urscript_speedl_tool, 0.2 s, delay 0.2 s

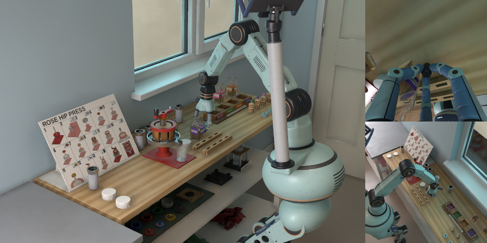R 113 1002 2290, -7 99 -9, 100 6 -7, 14, tips 0 -14 146, 14 8 146, -13 8 146. Base. Camera 1041, 0 39 92, 100 -1 0

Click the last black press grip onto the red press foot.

speedl(in_tool([-0.055, -0.038, -0.233, -0.03, -0.02, -0.15]), a=5)
rq_move(255)
set_thumb([0.000, 0.000, 0.000])
set_index([0.000, 0.000, 0.000])
set_middle([0.000, 0.000, 0.000])
set_base([0.000, 0.000, 0.00])
